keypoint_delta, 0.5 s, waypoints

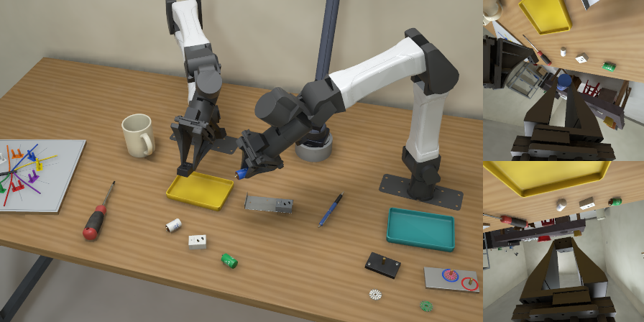R -164 936 1041, -33 55 -77, 92 3 -38, 27. L -24 891 962, -74 67 -4, 41 41 -82, 20. Camera 1054, -3 67 75, 100 4 0

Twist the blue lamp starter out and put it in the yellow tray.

R472497531479546586438541565 L460527549505505506531533500
